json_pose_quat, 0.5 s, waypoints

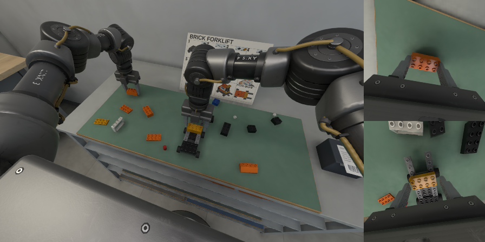R 486 92 89, 0 0 -100, 4 -100 0, 70. L 632 492 48, 0 0 -100, 9 -100 0, 62. Base. Head 19 52. Camera 123 26 584, 58 20 -79, 33 -94 0
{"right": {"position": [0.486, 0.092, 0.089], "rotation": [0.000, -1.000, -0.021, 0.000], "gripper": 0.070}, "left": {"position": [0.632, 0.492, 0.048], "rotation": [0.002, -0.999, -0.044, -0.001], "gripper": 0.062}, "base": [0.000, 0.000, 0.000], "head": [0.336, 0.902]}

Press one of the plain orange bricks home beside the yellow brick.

{"right": {"position": [0.454, -0.004, 0.126], "rotation": [-0.001, -0.998, -0.063, 0.001]}, "left": {"position": [0.582, 0.381, 0.082], "rotation": [-0.001, -0.999, -0.043, 0.001], "gripper": 0.053}}
